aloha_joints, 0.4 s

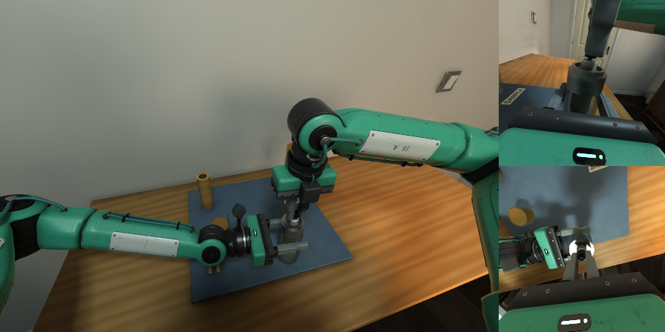R joints 96 46 -77 129 -76 101 -95, 414 -167 184, 1 0 -100, 0 -100 0, 15. L joints 81 21 -109 115 98 16 154, 415 -183 101, -1 -100 -3, -100 1 -1, 57. Torso joints 615. Camera 139 -16 531, 79 -14 -60, -17 -99 0
[1.411, 0.374, -1.906, 2.009, 1.717, 0.286, 2.695, 0.52, 1.674, 0.805, -1.339, 2.259, -1.327, 1.762, -1.655, 0.13, 0.615]

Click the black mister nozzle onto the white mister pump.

[1.409, 0.375, -1.903, 2.010, 1.709, 0.288, 2.701, 0.44, 1.659, 0.806, -1.349, 2.260, -1.340, 1.753, -1.660, 0.00, 0.614]
